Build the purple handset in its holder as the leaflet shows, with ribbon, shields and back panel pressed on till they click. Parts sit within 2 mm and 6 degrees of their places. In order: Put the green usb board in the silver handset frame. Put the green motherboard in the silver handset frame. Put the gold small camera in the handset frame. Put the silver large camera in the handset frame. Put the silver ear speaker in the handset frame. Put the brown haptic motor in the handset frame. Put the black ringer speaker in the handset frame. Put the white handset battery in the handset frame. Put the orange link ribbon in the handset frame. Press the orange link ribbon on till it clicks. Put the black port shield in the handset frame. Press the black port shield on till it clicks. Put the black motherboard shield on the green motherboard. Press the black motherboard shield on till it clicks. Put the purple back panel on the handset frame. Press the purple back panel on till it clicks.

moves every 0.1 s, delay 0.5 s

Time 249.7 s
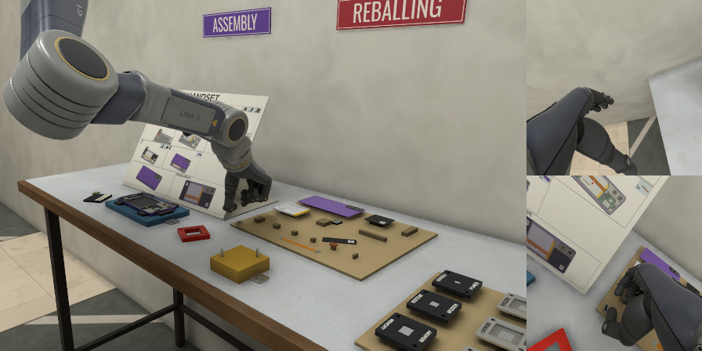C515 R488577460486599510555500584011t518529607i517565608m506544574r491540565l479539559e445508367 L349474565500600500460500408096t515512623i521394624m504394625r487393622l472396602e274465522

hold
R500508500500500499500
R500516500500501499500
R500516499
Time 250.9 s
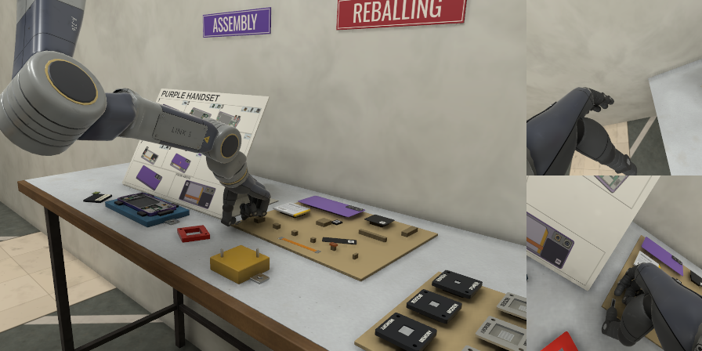C515 R488584461487598511563500578011t518529607i517565608m506544574r491540565l479539559e440514370 L349474565500600500460500408096t515512623i521394624m504394625r487393622l472396602e274465522

Ri501494500
Rt500501500i501494500
Rt500498499i500498498
Rt500502498i500497497m500500498r499500498l500500498
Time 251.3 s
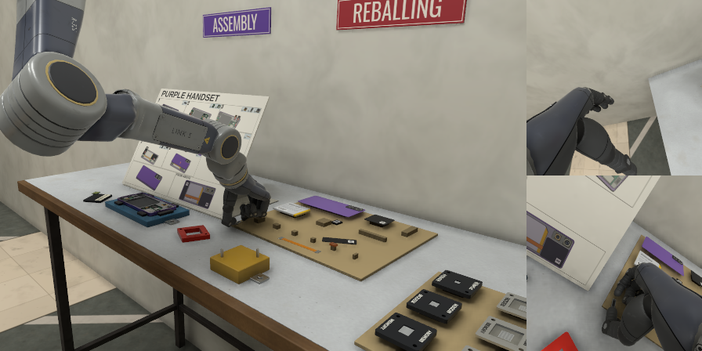C515 R488585461487598511563500578010t518529607i517565608m506544574r491540565l479539559e440514370 L349474565500600500460500408096t515512623i521394624m504394625r487393622l472396602e274465522

Rt500504497i500497497m500500497r500500497l501500497
Ri501496498m500500497
R500498499t500505498i501495498m500500497r500500497l501501497
R500497499t500504498m500500497r500500497
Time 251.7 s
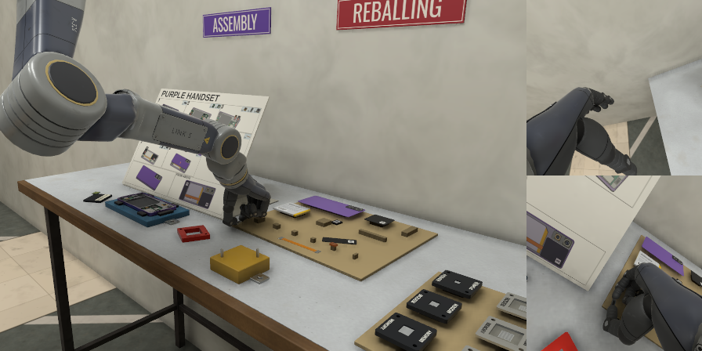C515 R488585461487598511563500578004t518532607i519559609m506544574r491540565l479539559e440514370 L349474565500600500460500408096t515512623i521394624m504394625r487393622l472396602e274465522

R499495499m500500497l500500498
R499492499i501494497m500500497r500500497l500500498
R500490499
R500489499m500500497r500501497l500501498
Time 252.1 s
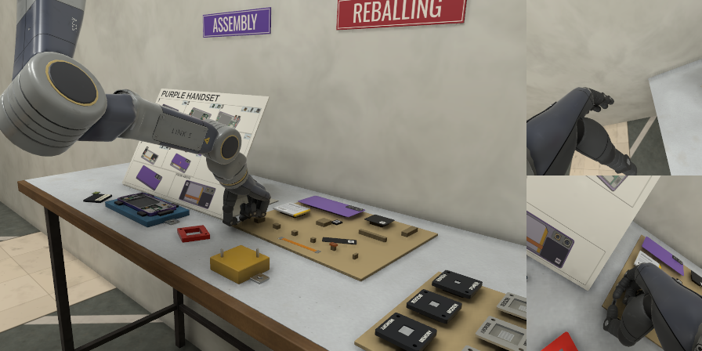C515 R488585461487599511563500578004t518533606i518559608m506544571r490540563l479539557e440514370 L349474565500600500460500408096t515512623i521394624m504394625r487393622l472396602e274465522

R500489499
R500490499m500500497l500501498
R499494499m500501498r499501499
hold
